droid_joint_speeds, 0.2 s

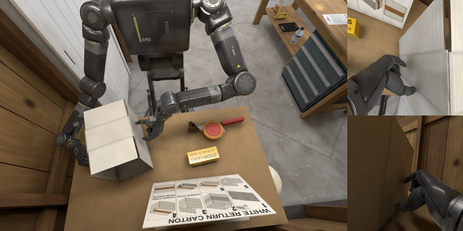R joints 23 21 26 40 99 -91 -80, 475 -312 82, 22 84 -49, 66 25 71, 46, tips 17 3 124, 19 86 126, 6 44 74, -10 40 66, -22 39 59. L joints 54 23 -82 106 48 -60 134, 374 -106 151, -21 -84 -50, -66 -26 71, 46, tips 20 -5 125, 20 -90 126, 6 -44 74, -10 -40 66, -22 -39 60. Torso joints 388. Base. Camera 677 61 874, -46 -2 -89, 5 100 -4

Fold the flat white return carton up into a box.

[0.03, 0.02, 0.00, -0.06, 0.00, -0.01, -0.03, 0.49, 0.000, 0.000, 0.000, -0.012, 0.012, -0.005, 0.000, 0.000, 0.000, 0.000, 0.000, 0.000, 0.000, 0.000, 0.000, 0.00, 0.01, 0.00, 0.01, 0.00, 0.00, 0.00, 0.50, -0.014, 0.008, 0.002, -0.010, -0.003, 0.001, 0.000, 0.000, 0.000, 0.000, 0.000, 0.000, 0.000, 0.000, 0.000, 0.000, 0.000, 0.000, 0.00]
